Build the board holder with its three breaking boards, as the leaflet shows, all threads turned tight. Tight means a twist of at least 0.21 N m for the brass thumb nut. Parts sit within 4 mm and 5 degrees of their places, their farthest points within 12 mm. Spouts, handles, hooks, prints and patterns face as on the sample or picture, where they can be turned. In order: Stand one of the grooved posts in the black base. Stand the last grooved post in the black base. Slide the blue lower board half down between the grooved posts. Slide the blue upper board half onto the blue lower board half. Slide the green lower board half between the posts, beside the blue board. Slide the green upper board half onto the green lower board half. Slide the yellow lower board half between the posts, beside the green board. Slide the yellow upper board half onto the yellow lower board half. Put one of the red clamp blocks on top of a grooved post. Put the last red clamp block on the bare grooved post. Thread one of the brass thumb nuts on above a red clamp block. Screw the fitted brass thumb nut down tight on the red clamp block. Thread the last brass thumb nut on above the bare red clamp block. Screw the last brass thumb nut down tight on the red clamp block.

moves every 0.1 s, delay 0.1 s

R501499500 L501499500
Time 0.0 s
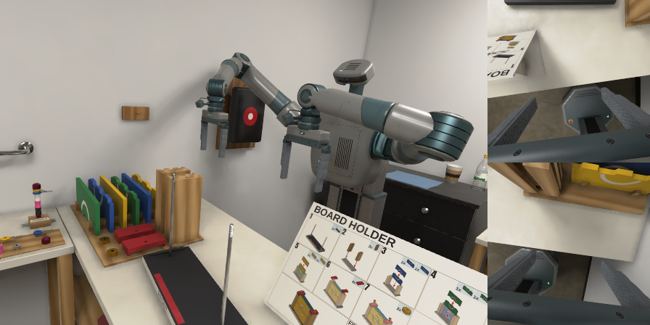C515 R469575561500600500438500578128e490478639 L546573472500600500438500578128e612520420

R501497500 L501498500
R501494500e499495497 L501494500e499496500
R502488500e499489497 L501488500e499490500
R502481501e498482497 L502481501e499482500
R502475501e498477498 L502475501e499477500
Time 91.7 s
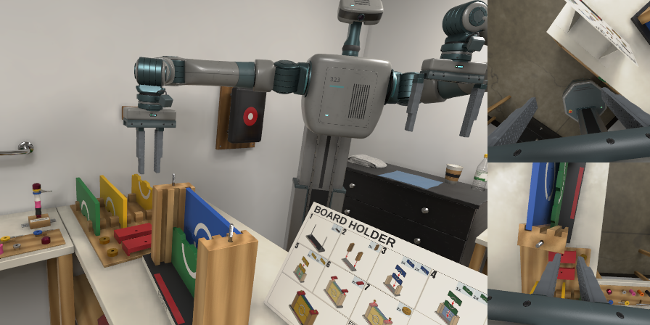C515 R432568454500600500416500445032e429496538 L620521438500600500400500508128e703467451

R445505546500498501500
R445506546
R445506545500498500500
R445506545
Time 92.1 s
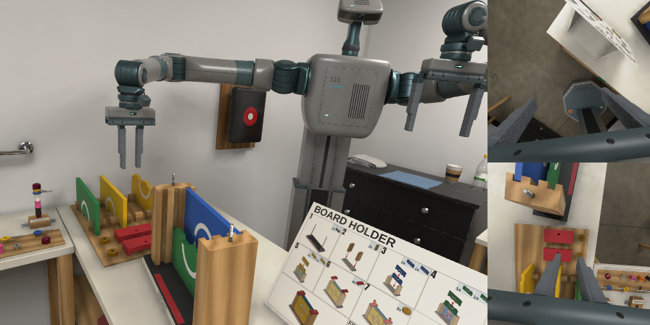C515 R414571469500600500418500443032e427492552 L620520438500600500400500508128e703467451

R445505546500498500500
R445505546500498501500
R445505546500498501500e500496519
R445505546500498501500e500499515
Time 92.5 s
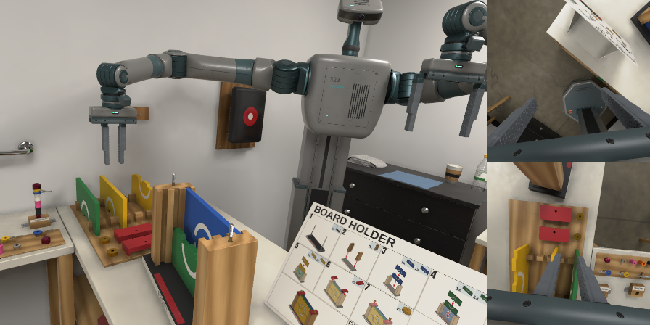C515 R396573485501600500419500441032e428488561 L620521438500600500400500508128e703467451

R445505546500498501500
R445505546
R445506546500498501500
R446506545
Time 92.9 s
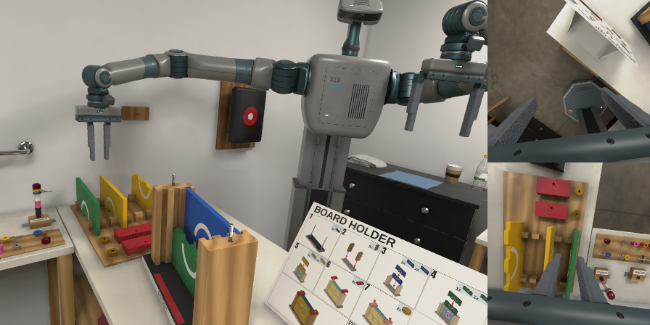C515 R377575500501600500420500440032e428488566 L620520438500600500400500508128e703467451

R452505540500498501500
R461503533
R474501523
R486500513
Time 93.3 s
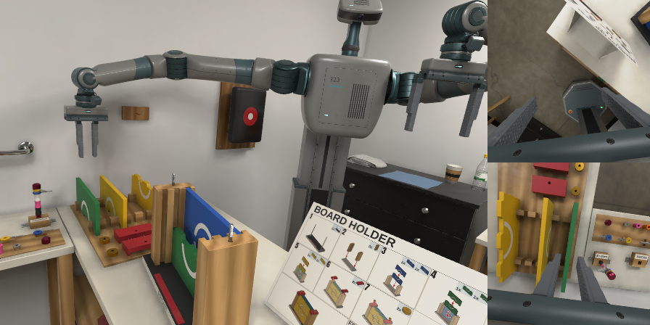C515 R363577512501600500421500438032e428489564 L620520438500600500400500508128e703467451

hold
hold
hold
hold
R501509501
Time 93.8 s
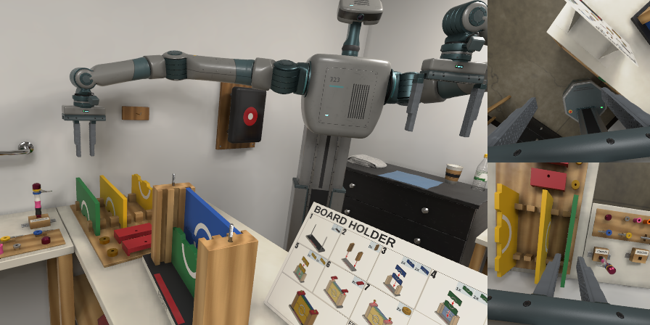C515 R360578515500600500422500438032e428489563 L620521438500600500400500508128e703467451

R501521501
R501538501
R502551501
R502560501
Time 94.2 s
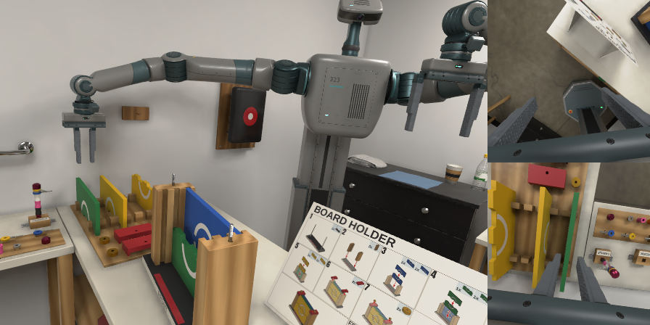C515 R360586515500600500421500438032e428491560 L620520438500600500400500508128e703467451

R501562502
R501557502
R501549502
R501539502
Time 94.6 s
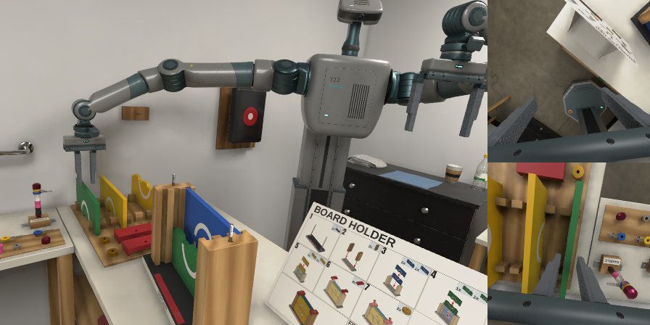C515 R360606515500600500422500438032e428499551 L620521438500600500400500508128e703467451

R501531501
R501519501
hold
hold
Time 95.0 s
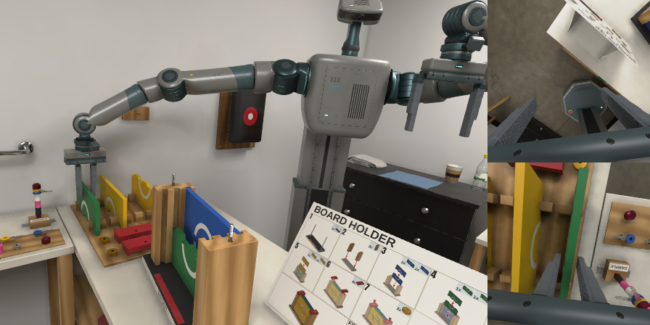C515 R360616515500600500422500438032e429508544 L620521438500600500400500508128e703467451

R502499501
hold
hold
R501498501500500500468
hold
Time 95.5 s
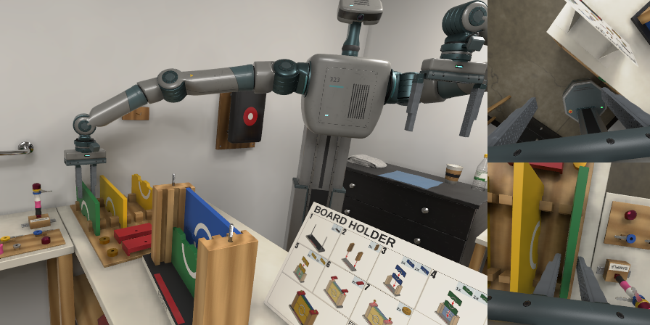C515 R360617515500600500422500438031e429509544 L620521438500600500400500508128e703467451

R502499501
hold
R502493501
R502482501
R501465501
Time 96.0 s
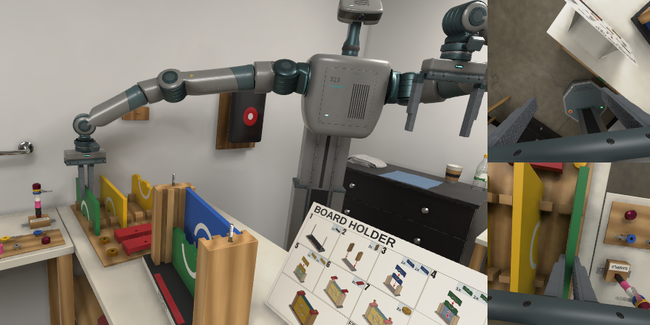C515 R360617515500600500422500438014e429509544 L620521438500600500400500508128e703467451

R502446501
R507433498
R515429492
R525434483499501500500
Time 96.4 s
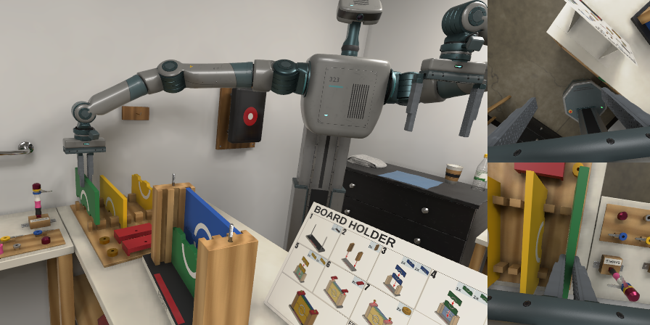C515 R360603514500600501422500438014e428498552 L620521438500600500400500508128e703467452

R535444474
R543454467e501488521 Le496500498
R549460463499501499500
R551463461499502499500
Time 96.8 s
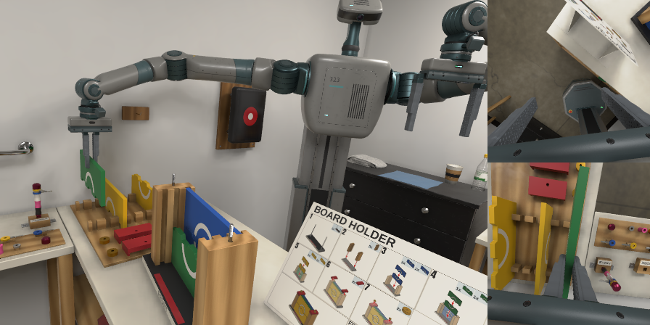C515 R369584507499600501421500439014e428489563 L620520438500600500400500508128e703467451

R552464461
R553465461499502500500
R553465461
R553465461500502499500
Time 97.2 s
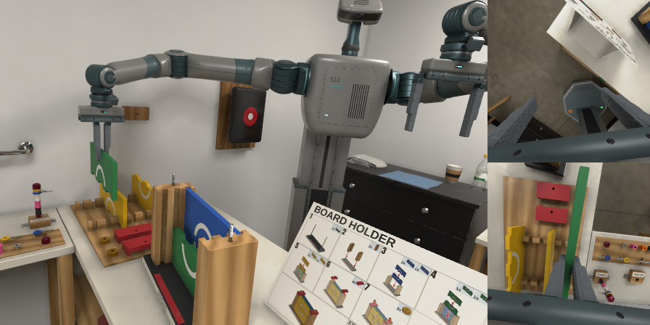C515 R385573493499600500420500440014e428488566 L620521438500600500400500508128e703467451

R552465461
R552465461500501499500
R552465460499501500500
R553466461499502500500
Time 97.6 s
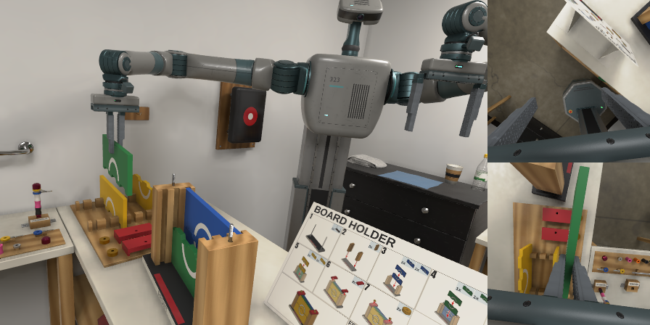C515 R402562480500600501419500442014e428488561 L620521438500600500400500508128e703467451

R553467461
R554469460
R554472459500501499500
R555476458500502500500e505505451
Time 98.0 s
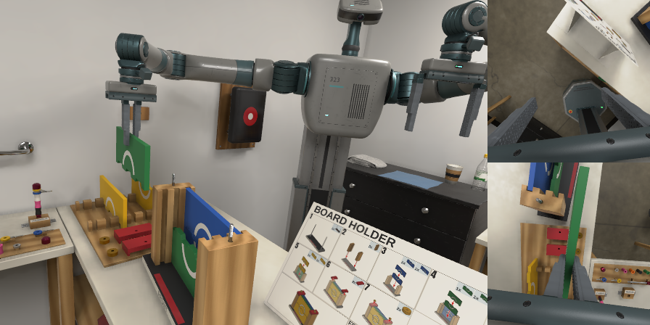C515 R418552466499600500417500444014e427490551 L620521438500600500400500508128e703467451

R556479458e506503450
R557481458499502500500
R558482458
R558482458500502499500
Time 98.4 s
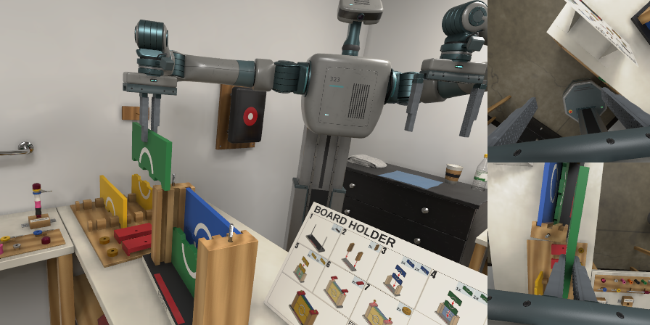C515 R436545451499600500416500445014e429492535 L620521438500600500400500508128e703467451

R557482457
R557485457500502500500
R557490457
R554502460499501500500
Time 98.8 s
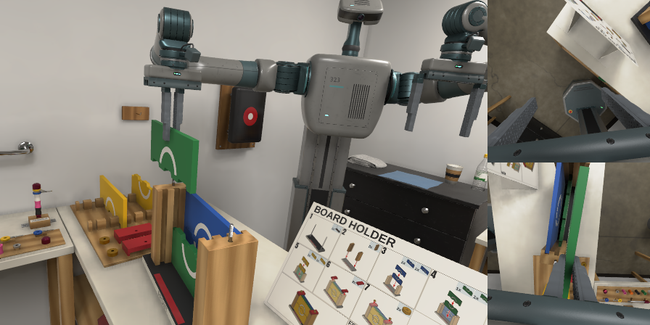C515 R454540436500600501415500447014e434492516 L620521438500600500400500508128e703467451

R548520465499501500500e523509457
R538532474e518512469
R525535484
R514527492
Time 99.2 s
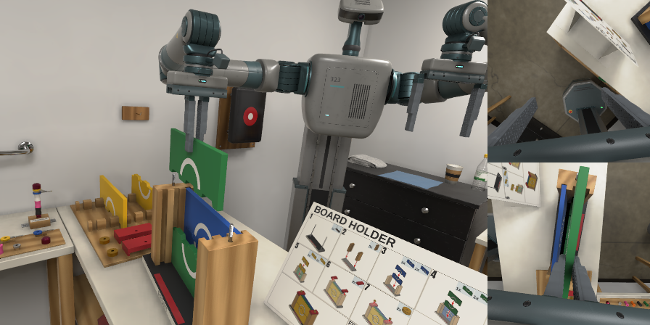C515 R470545423500600500414500449014e441495502 L620521438500600500400500508128e703467451

R507515497
hold
R502499501
hold
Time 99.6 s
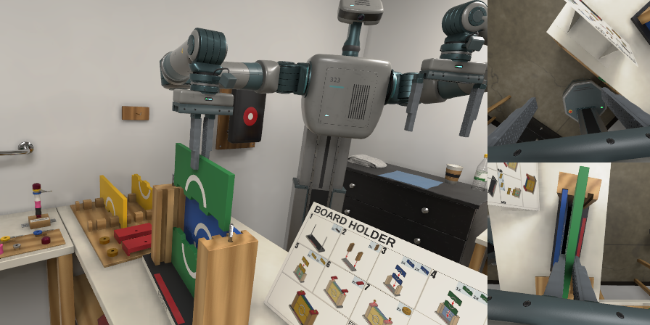C515 R473553420500600500414500449014e442498499 L620520438500600500400500508128e703467451

hold
hold
R501499501500501500500
R501501501
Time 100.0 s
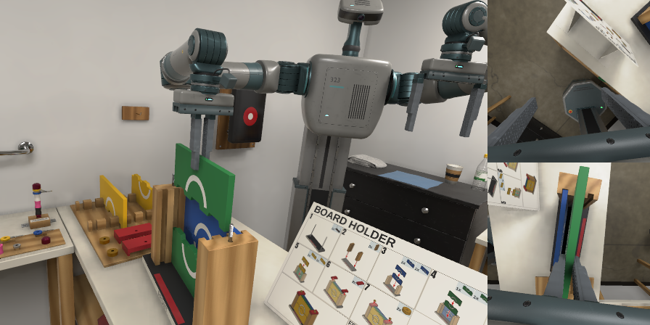C515 R473553420500600500414500449014e442498499 L620521438500600500400500508128e703467451

R501503501
R501504501
R501504501
R501504501
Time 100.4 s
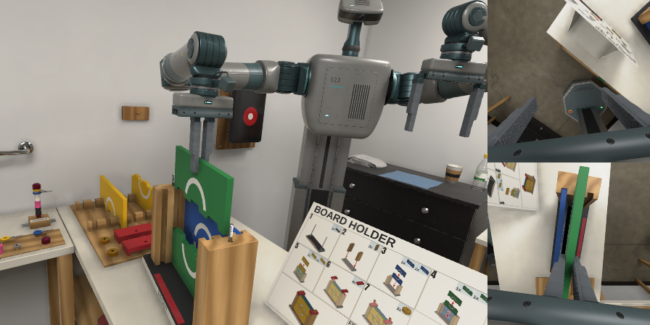C515 R473555420500600500414500449014e442498499 L620521438500600500400500508128e703467451

R501503501
R501503502
hold
hold
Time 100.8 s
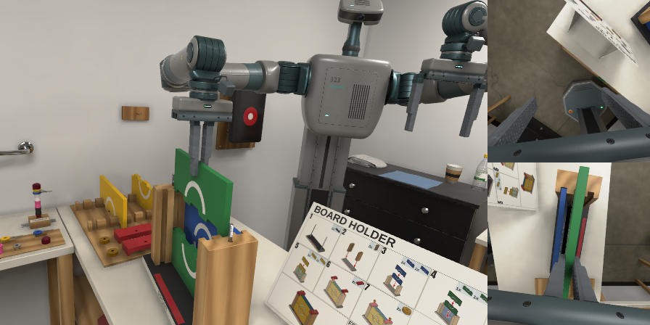C515 R473556420500600500414500449014e442499499 L620521438500600500400500508128e703467451

hold
hold
R502508501
R502520501
R502536501
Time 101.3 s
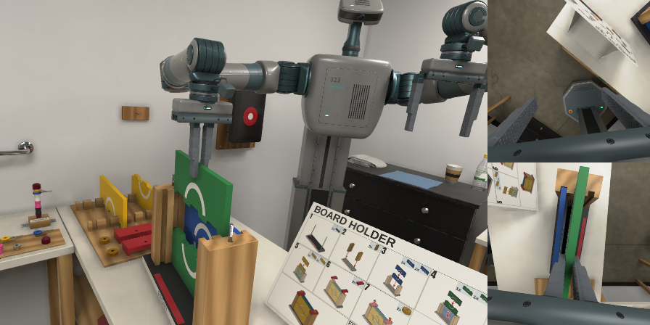C515 R473559420500600500414500449014e442500500 L620521438500600500400500508128e703467451

R501547501
R501552502
R501550502e504519499
R501539502e504514498
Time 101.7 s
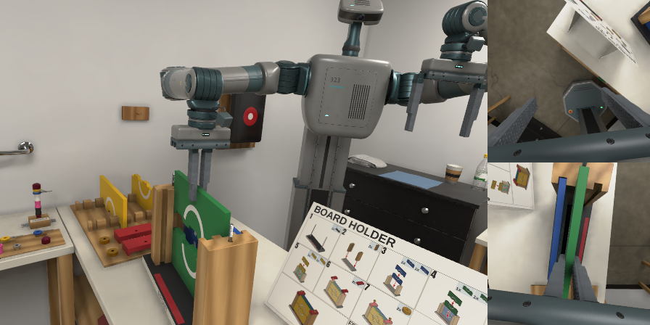C515 R473574420500600500414500449014e443506500 L620521438500600500400500508128e703467451

R501527502e504510497
R501517501e504507496
R501512501
R501507501
